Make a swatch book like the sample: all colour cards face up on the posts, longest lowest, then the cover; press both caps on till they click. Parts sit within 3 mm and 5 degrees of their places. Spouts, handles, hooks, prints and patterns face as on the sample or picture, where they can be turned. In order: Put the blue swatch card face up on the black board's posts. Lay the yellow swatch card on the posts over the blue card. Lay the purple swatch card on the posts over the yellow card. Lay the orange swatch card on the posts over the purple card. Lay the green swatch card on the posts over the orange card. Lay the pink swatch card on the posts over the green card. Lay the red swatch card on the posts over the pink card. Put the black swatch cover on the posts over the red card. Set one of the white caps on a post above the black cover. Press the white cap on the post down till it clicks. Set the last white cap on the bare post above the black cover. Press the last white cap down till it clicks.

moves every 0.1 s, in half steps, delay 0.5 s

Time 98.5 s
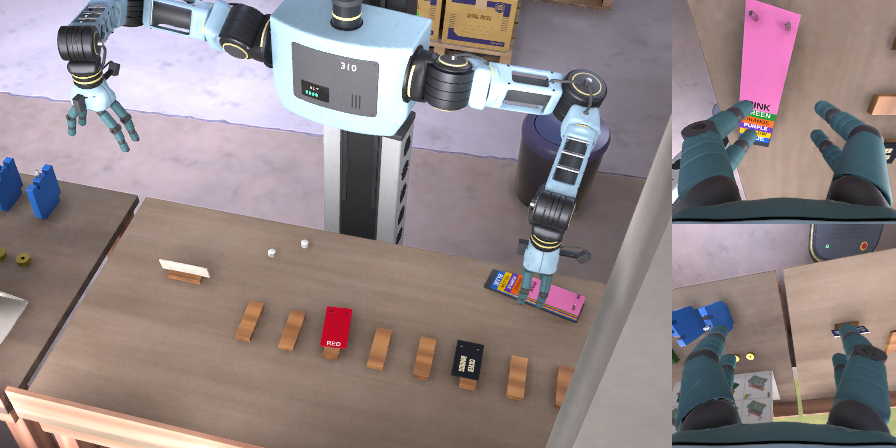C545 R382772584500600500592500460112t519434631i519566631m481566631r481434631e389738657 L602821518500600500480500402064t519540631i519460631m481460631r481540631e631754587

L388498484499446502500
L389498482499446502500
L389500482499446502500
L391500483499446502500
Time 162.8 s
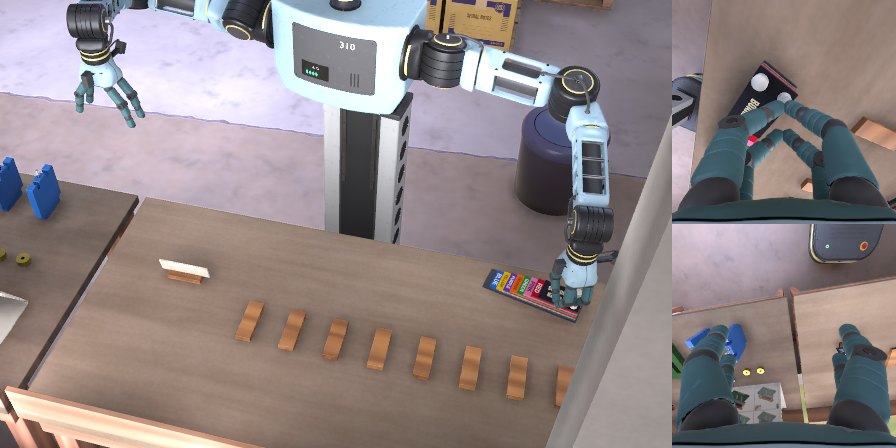C545 R382772604500600500592500460112t519434631i519566631m481566631r481434631e389738677 L622823512500600500516500401000t519507631i519493631m481493631r481505631e626750585

L505506496501500503500
hold
hold
L503506502
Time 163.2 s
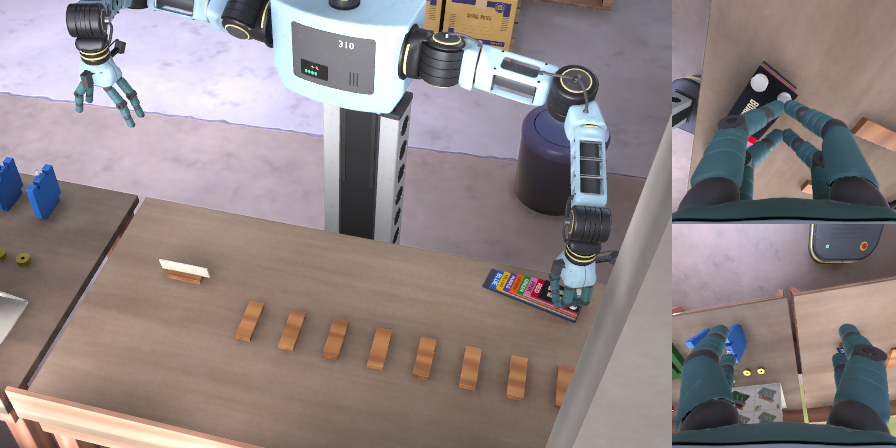C545 R382772605500600500592500460112t519434631i519566631m481566631r481434631e389738677 L622823512502600499516499401000t519507631i519493631m481493631r481504632e626750585

L502504501
L502502501r500491496
L502500501m500508496r500492496
Lt500494497m500509496
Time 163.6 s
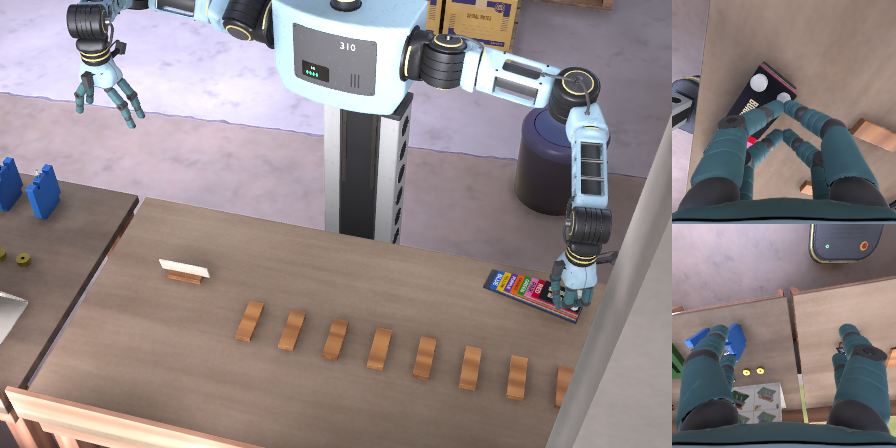C545 R382772604500600500592500460112t519434631i519566631m481566631r481434631e389739677 L623823511501600500516499401000t519506631i519493631m481493631r481504632e626750585

L502498504
L503494507r500491495
L502486508t500498499i500506497m500506497r500495497
L501478505t500509500i500494499m500494499r500507499
L501462503t500515500i500482500m500483500r500520500
L499448502t500519500i500479500m500480500r500522500
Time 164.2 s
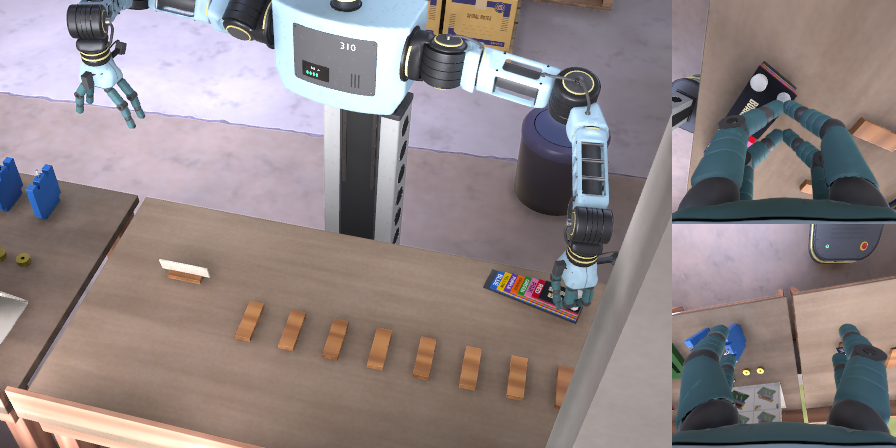C545 R382772604500600500592500460112t519434631i519566631m481566631r481434631e389739677 L623823511501600500516500401000t519506631i519493631m481493631r481504631e626750585

L498436499t500516500
L498428499
L500434500t500504500i500496500
L500446500r500502500
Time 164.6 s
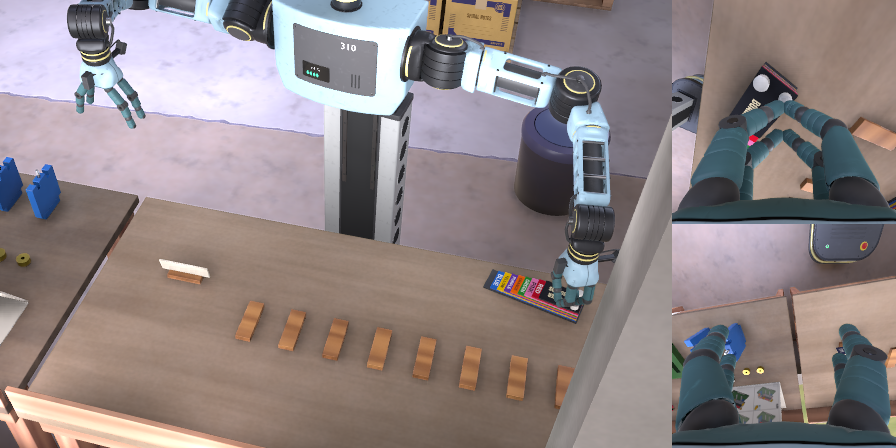C545 R382772603500600500592500460112t519434631i519566631m481566631r481434631e389739677 L623821512500600500516500401001t519509631i519492631m481491631r481507631e627750587

L500462500
hold
hold
hold
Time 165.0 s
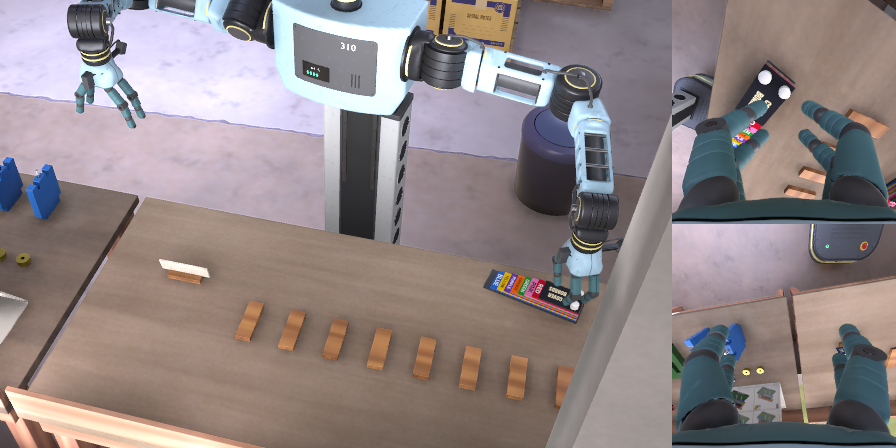C545 R382772604500600500592500460112t519434631i519566631m481566631r481434631e389739677 L623811511500600499516499401038t519528631i519473631m481473631r481527631e627749588

hold
hold
hold
hold
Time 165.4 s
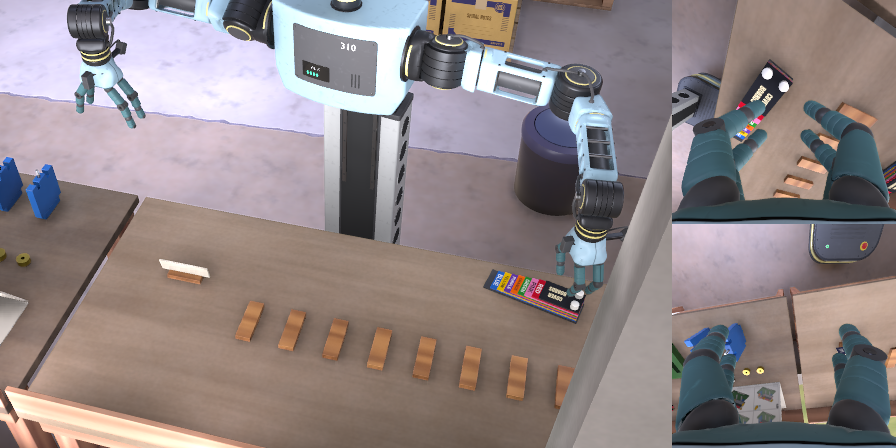C545 R382772604500600500592500460112t519434631i519566631m481566631r481434631e389739677 L623806511500600500516500401040t519528631i519473631m481472631r481528631e627749588

hold
hold
hold
hold
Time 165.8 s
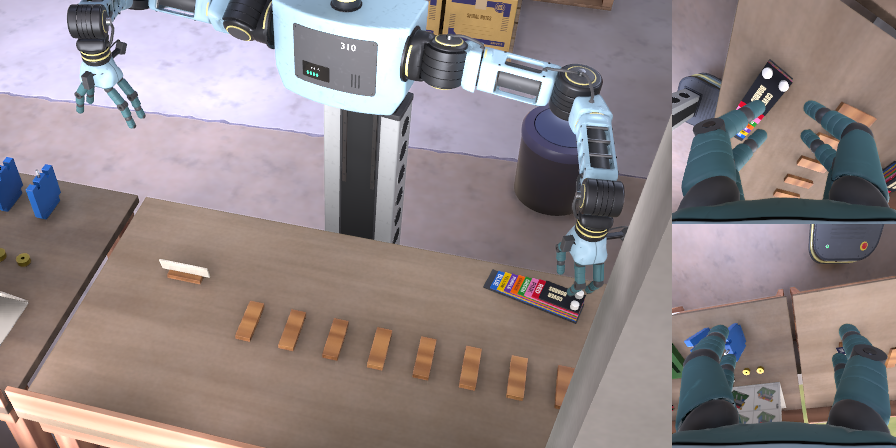C545 R382772604500600500592500460112t519434631i519566631m481566631r481434631e389739677 L623805511500600500516500401040t519528631i519472631m481472631r481528631e627749588

hold
hold
hold
hold
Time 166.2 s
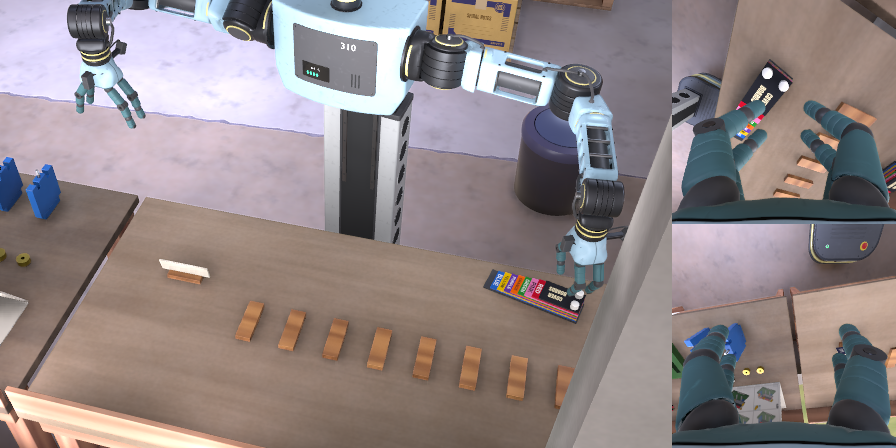C545 R382772604500600500592500460112t519434631i519566631m481566631r481434631e389739677 L623805511500600500516500401040t519528631i519472631m481472631r481528631e627749588

done
